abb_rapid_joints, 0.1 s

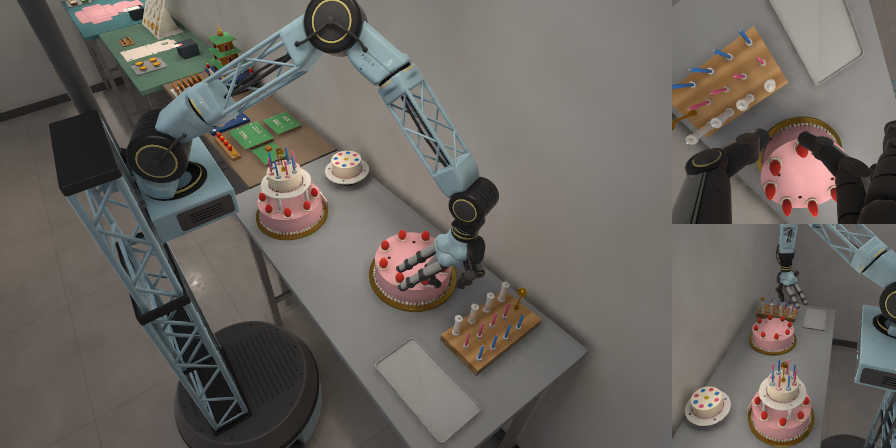R joints 22 58 -32 91 -143 -47 -39, 568 -499 173, -7 4 -100, -85 52 8, 38, tips 0 -32 176, 30 125 157, 0 29 179, -30 125 157. Torso joints 765. Camera 20 -992 1075, 32 65 -69, 86 -50 -8
MoveAbsJ [22.5,58.0,-32.5,90.5,-142.9,-47.5,-38.8], vmax, fine, tool0;
g_MoveTo 37.8;
Set_thumb [0.0,-31.7,176.0];
Set_index [30.3,124.6,156.8];
Set_middle [0.0,29.4,178.7];
Set_ring [-30.3,124.6,157.2];
Set_torso [765.4];

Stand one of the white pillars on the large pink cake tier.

MoveAbsJ [26.8,61.4,-32.4,84.7,-143.3,-49.5,-41.4], vmax, fine, tool0;
g_MoveTo 37.9;
Set_thumb [0.0,-31.9,175.9];
Set_index [30.3,124.6,156.9];
Set_middle [0.0,29.5,178.6];
Set_ring [-30.3,124.5,157.2];
